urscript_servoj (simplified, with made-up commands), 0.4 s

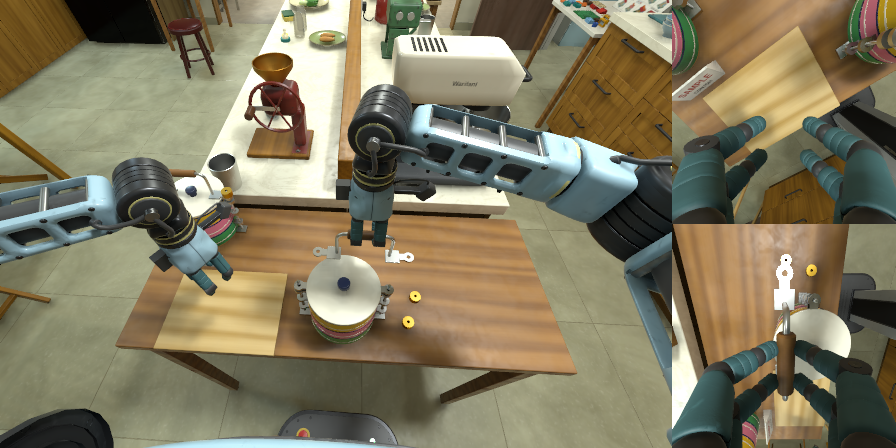R joints 84 23 -82 101 -95 97 77, 429 -28 264, 1 -1 -100, -100 -1 -1, 11, tips 19 -11 130, 19 16 131, -19 15 131, -19 -12 130. L joints 82 75 -94 131 -99 83 -67, 360 258 199, 0 0 -100, -55 -83 0, 33, tips 19 25 131, 19 -25 131, -19 -25 131, -19 24 131. Torso joints 811. Base. Head 4 53. Camera 128 7 683, 60 4 -80, 6 -100 0
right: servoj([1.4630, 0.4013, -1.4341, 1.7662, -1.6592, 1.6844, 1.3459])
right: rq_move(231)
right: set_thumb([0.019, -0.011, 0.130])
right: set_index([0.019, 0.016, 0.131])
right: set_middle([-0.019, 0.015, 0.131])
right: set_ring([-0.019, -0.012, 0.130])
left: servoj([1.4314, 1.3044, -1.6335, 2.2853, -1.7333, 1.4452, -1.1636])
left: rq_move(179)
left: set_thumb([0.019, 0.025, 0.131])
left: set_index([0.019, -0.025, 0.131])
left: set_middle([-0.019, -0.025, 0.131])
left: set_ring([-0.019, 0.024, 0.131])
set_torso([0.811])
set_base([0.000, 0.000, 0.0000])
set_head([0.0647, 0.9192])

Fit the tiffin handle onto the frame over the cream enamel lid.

right: servoj([1.4314, 0.3204, -1.4646, 1.8715, -1.6831, 1.6681, 1.5306])
right: rq_move(255)
right: set_thumb([0.018, 0.018, 0.112])
right: set_index([0.019, -0.027, 0.098])
right: set_middle([-0.019, -0.026, 0.101])
right: set_ring([-0.019, 0.027, 0.101])
left: servoj([1.4312, 1.3029, -1.6334, 2.2839, -1.7330, 1.4448, -1.1635])
left: rq_move(178)
left: set_ring([-0.019, 0.025, 0.131])
set_head([0.0635, 0.9176])
